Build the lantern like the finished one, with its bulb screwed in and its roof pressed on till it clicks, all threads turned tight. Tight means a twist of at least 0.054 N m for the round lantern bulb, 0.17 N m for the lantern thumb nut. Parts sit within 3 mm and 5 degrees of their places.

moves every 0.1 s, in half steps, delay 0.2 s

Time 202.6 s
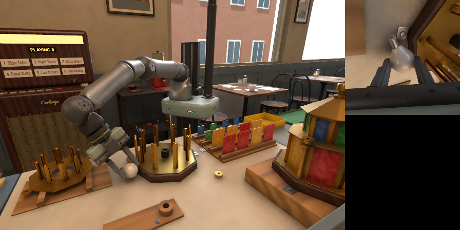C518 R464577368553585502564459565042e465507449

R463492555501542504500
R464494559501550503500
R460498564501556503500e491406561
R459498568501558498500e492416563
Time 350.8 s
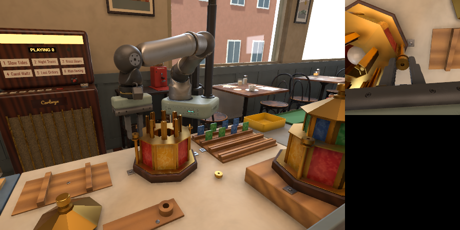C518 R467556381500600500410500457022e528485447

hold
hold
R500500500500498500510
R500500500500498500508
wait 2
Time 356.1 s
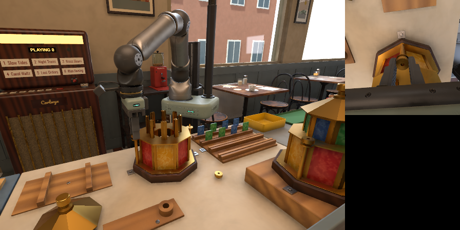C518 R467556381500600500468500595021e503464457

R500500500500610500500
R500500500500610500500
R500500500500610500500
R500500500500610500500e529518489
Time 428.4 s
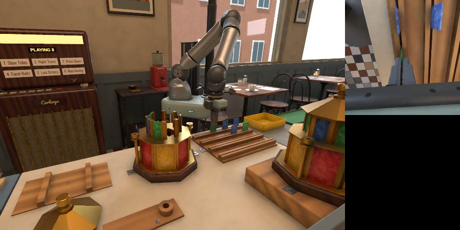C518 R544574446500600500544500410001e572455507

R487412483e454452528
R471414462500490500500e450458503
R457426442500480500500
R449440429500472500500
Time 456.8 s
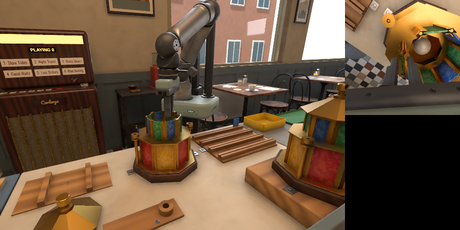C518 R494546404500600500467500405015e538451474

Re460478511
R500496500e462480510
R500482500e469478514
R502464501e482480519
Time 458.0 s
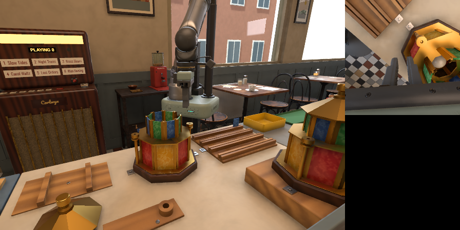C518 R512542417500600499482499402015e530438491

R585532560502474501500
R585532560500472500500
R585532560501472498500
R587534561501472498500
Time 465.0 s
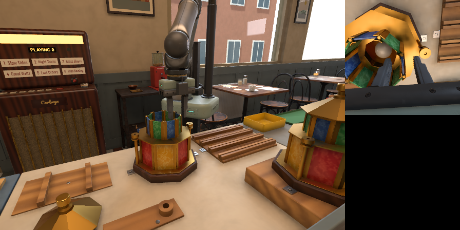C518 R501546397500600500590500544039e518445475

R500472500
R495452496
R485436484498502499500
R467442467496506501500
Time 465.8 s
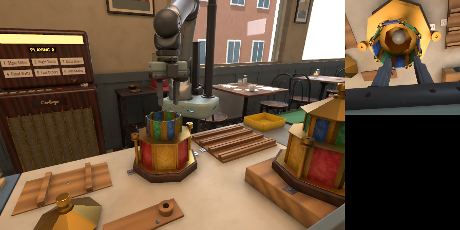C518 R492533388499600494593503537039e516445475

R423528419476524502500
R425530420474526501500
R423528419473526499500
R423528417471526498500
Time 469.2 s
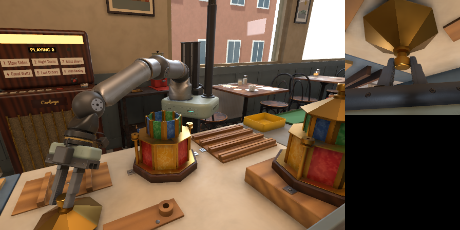C518 R435572328485581443597500476027e481507443

R499410502
R504398506
R510398512
R527408527500498500500
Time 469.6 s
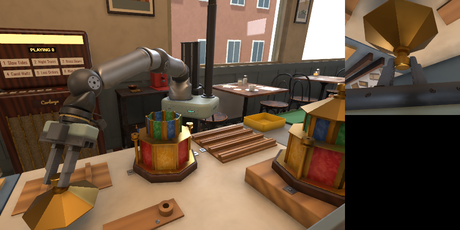C518 R435555329485581443597501476027e481500444

R540418542500494500500
R554436558501492498500
R560456568503492499500e555390554
R567468575502490501500
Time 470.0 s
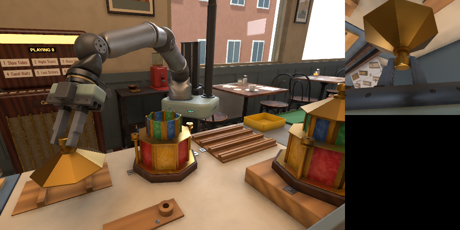C518 R442536336487580442598500479027e487480449

R568472576502488501500
R566474577503488499500
R567476575503490499500
R568474576500488500500
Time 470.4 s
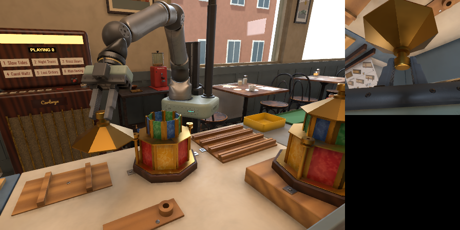C518 R457529352492581442599500487027e498457463

R568472576500488500500
R567474575501490498500
R569474574501490498500
R565474572500490500500
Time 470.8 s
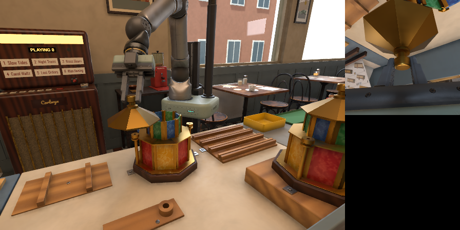C518 R472523369497581441600500495027e503442479

R562478569500490500500
R552496555
R535516538500496500500
R519530519
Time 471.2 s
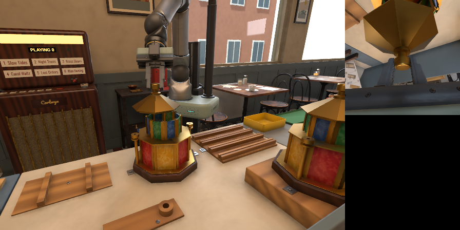C518 R486518385501581441600500502027e507433497

R505532508
R501522503
hold
hold
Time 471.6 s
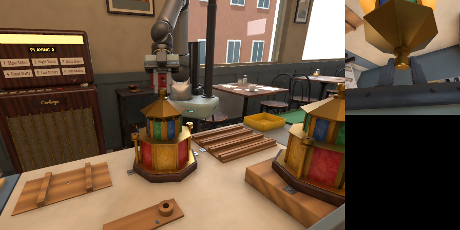C518 R490525389502581441600500504027e507431500

hold
R499506497
R499512497e506504489
R500514500
R502512501
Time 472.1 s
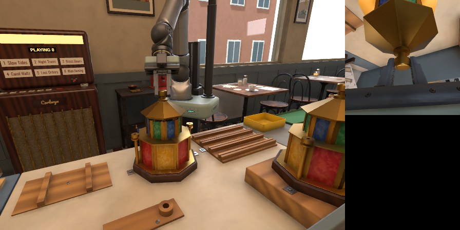C518 R490525389502581441600500504027e507432499

R499512502
R500514500
R500512500
R500516500503500499500
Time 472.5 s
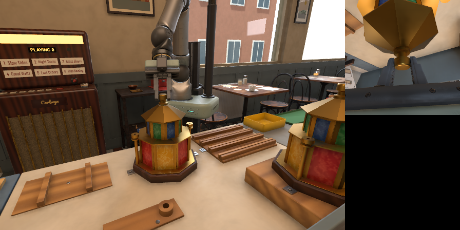C518 R490528389502581441600500504027e507432497

R500520500
R500524500
R500528500
R500532500
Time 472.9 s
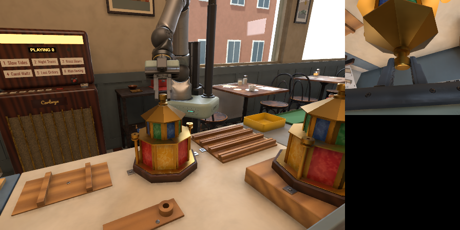C518 R490528389502580440600500504027e507432497

hold
hold
R500536500
R500540500
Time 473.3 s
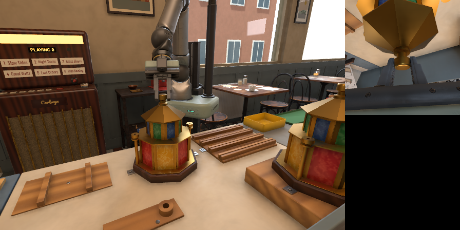C518 R490528389502579439600500503027e507432497

R500542500
R498544499
hold
hold
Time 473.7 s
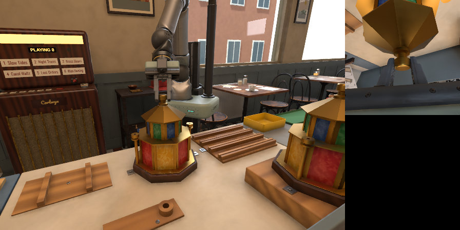C518 R490529389502579439600500503027e506432497

hold
R498528499
R498522499
R498516499
R498508499
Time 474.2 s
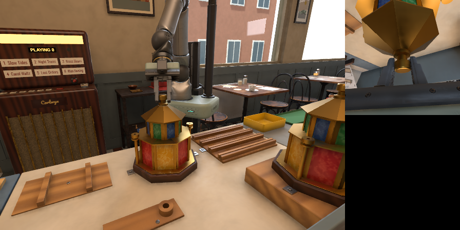C518 R490530389502579439600500503027e506432497

R498502499
R498496499
R498494499
hold
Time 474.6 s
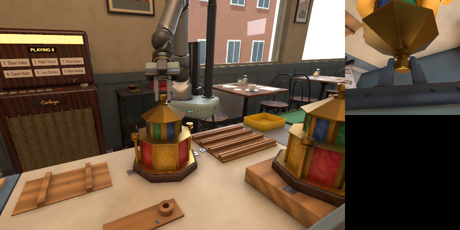C518 R490530389502580440600500503027e507432497

hold
hold
hold
R500500500500500500500
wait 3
R500500500500500500523
hold
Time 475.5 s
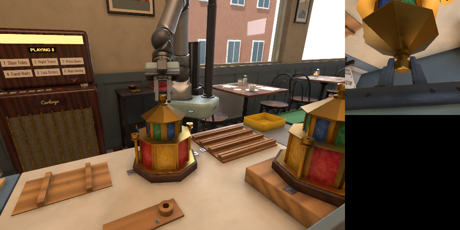C518 R490530389502581441600500503027e507432497

hold
hold
R500494500
R498476499
R497452503
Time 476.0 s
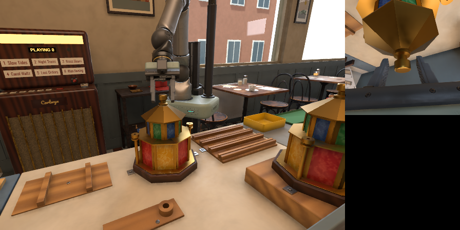C518 R490530389502581441600500503050e507432497

R496432511
R489424524
R479428541
R476440549
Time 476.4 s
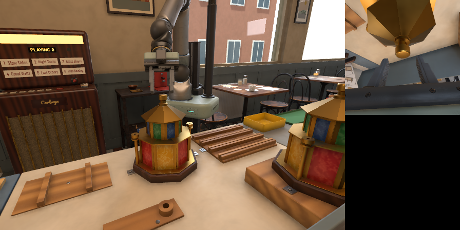C518 R489520390502581441600500503050e508430502

R482458538
R490476522
R495492509
hold
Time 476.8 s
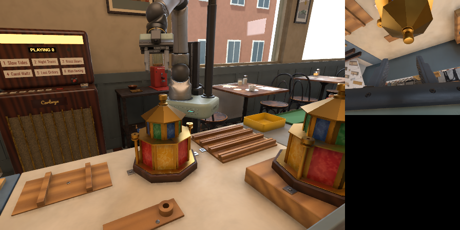C518 R485506399502580441600500503050e507427515

hold
R500500500
hold
hold
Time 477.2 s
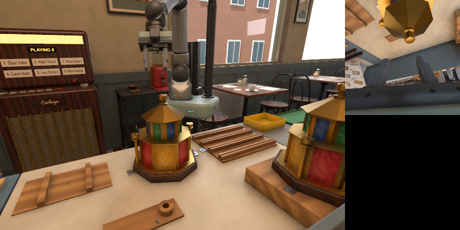C518 R484505400502581441600500503050e506427516

hold
hold
hold
hold
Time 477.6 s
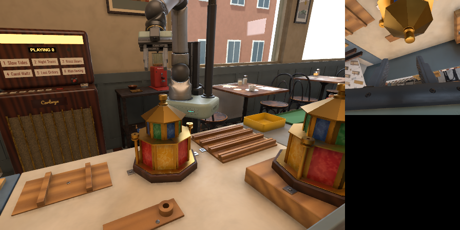C518 R484505400502581441600500503050e506427516

hold
hold
hold
hold
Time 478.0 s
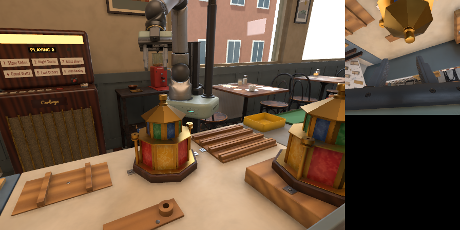C518 R484505400502581441600500503050e506427516

done
